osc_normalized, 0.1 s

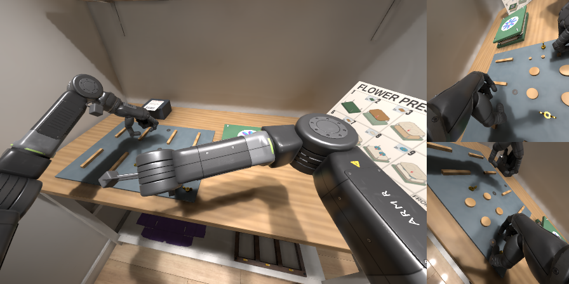R 442 131 35, 2 0 -100, 99 17 2, 17, tips 16 24 107, 17 69 108, 6 44 75, -10 41 66, -21 39 59. L 635 274 88, 1 -2 -100, -50 87 -2, 17, tips 17 -25 106, 17 -70 108, 6 -43 74, -10 -40 66, -21 -39 60. Base. Head 0 30. Camera 181 2 434, 76 0 -65, 0 -100 0

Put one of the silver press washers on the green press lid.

[0.000, -0.007, 0.000, 0.000, 0.000, 0.000, 0.64, 0.000, 0.000, 0.000, 0.000, 0.000, 0.000, 0.000, 0.000, 0.000, 0.000, 0.000, 0.000, 0.000, 0.000, 0.000, 0.001, -0.011, 0.003, 0.000, 0.000, 0.000, 0.64, 0.000, 0.000, 0.000, 0.000, 0.000, 0.000, 0.000, 0.000, 0.000, 0.000, 0.000, 0.000, 0.000, 0.000, 0.000, 0.000, 0.000, 0.000, 0.000, 0.000]
